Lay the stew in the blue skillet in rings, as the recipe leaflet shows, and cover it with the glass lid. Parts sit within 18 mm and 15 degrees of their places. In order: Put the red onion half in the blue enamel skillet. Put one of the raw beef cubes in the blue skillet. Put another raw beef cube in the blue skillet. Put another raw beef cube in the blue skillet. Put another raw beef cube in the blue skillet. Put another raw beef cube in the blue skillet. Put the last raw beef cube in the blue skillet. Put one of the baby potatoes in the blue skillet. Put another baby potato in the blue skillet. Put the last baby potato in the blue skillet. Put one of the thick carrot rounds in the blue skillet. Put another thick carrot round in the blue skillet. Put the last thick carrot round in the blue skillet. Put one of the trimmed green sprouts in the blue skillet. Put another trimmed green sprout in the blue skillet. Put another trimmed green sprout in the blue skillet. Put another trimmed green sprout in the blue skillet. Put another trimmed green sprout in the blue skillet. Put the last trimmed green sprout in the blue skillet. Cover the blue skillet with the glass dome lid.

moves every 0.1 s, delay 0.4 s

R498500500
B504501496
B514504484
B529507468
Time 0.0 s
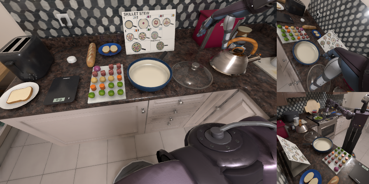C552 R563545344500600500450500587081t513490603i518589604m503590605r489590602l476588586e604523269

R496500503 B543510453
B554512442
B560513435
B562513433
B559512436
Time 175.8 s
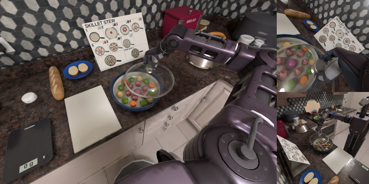C552 R513589362500600501431500573037t513514605i520564606m505563606r491535548l482534543e586550310

R489502493
R494500496
Rt502537487r500501499l500501500
hold
hold
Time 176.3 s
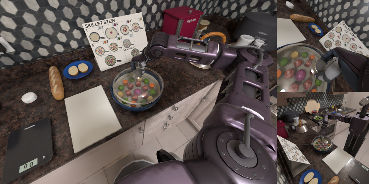C552 R499592354500600500430500572037t513514605i520564606m505563606r491535548l482534543e579551316

hold
R498504497501500498500
R498511497502500497500
R498512497
R499507498
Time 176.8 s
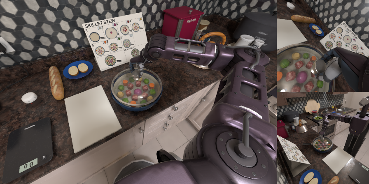C552 R497593354500600500430500571037t511514604i520564606m505563606r491535547l482535543e578552317

R499502498
hold
hold
R500500498t502520496i499490498m500490497
Rt501500500i500499500m500499500
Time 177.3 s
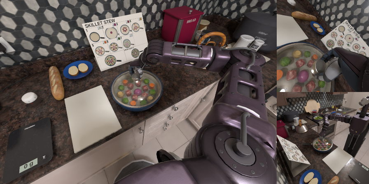C552 R497598353502600501430501571037t511514605i520564606m505563606r491536547l482535543e578553317

Rt500498500i500502500m500502500
Rt500497500i500504500m500504500
Rt500491499i500510499m500510499r500500501l500500501
Rt501487499i500514499m500514499r500498503l500499503
R499499499t501492500i500508500m500509500r500499505l500499502
Rt501498500i500502500m500503500r500499503l501499504
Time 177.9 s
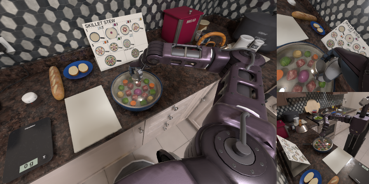C552 R497598354502600502430500571041t512511605i520565606m505564606r491535547l482535543e578553318

R499494499r500500502
R499486499t500502500r500500502l500499503
R501473498l500499502
R506462494r500500502l500500502
R514459488r500500502
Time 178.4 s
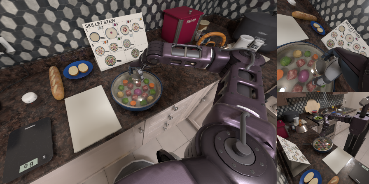C552 R497598353502600501430501571065t512500604i520578605m505577605r492534551l482533546e578553318

R523465481
R526475479r500500501
R522485483
R513492489
hold
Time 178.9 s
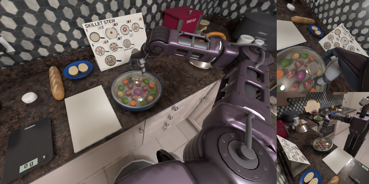C552 R500584351502600501430500571063t512502604i520577605m505577605r492534554l482533550e580549316

hold
hold
hold
hold
hold
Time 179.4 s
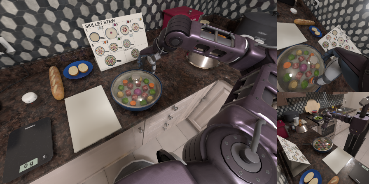C552 R509577345502600502430500571063t512502604i520577605m505577605r492534555l482533550e587548309

hold
hold
hold
hold
hold
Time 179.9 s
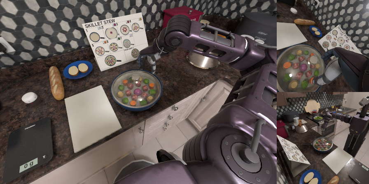C552 R509577345502600501430500571063t512502604i520577605m505577605r492534555l482533550e587548309

hold
hold
hold
hold
hold
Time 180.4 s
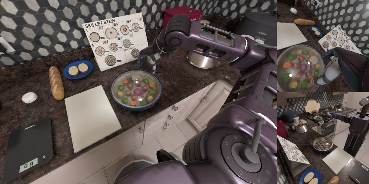C552 R509577345502600501430501571063t512502604i520577605m505577605r492534555l482533550e587548309

done
